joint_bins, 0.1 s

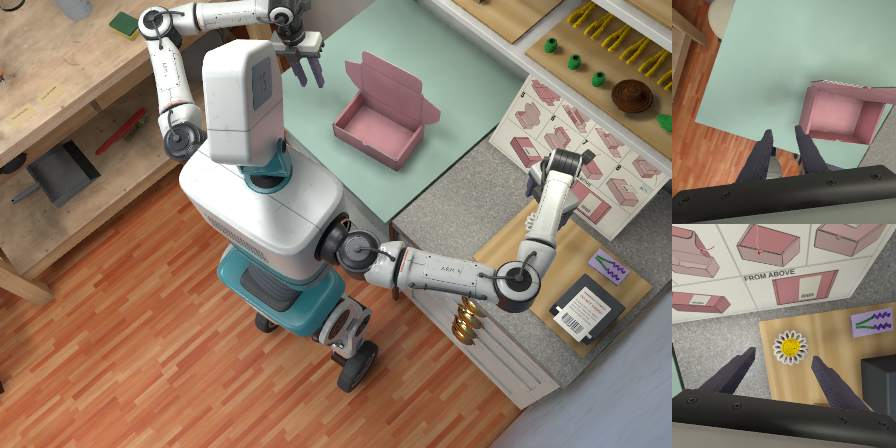R joints 96 73 -99 86 -89 84 -138, 472 -485 90, 6 -1 -100, -48 -88 -1, 100. L joints 107 54 -100 108 -73 83 -108, 438 208 163, 0 -18 -98, 34 -92 17, 40. Torso joints 398. Base. Camera -258 -545 1530, 26 30 -92, 58 -81 -10

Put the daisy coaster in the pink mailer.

128 129 128 129 127 128 128 200 128 128 128 128 128 128 128 79 128 128 128 128
